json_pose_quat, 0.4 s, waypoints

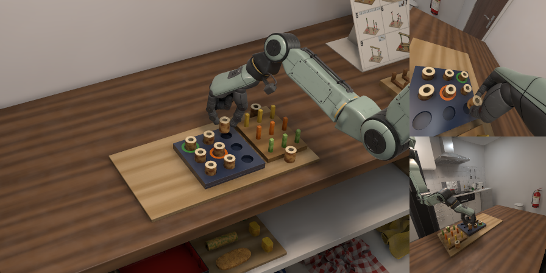R 638 186 81, 0 0 -100, 66 75 1, 10, tips 20 36 149, 20 79 150, 8 52 82, -13 49 73. Camera -551 975 1174, 66 -41 -63, -50 -87 3
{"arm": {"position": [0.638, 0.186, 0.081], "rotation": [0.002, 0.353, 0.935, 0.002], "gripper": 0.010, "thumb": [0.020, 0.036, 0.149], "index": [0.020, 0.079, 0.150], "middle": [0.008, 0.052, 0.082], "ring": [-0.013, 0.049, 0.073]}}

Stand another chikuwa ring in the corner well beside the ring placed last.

{"arm": {"position": [0.636, 0.184, 0.071], "rotation": [-0.001, 0.353, 0.936, -0.003], "gripper": 0.000, "thumb": [0.020, 0.040, 0.148], "index": [0.020, 0.075, 0.149], "middle": [0.008, 0.053, 0.081], "ring": [-0.013, 0.050, 0.072]}}
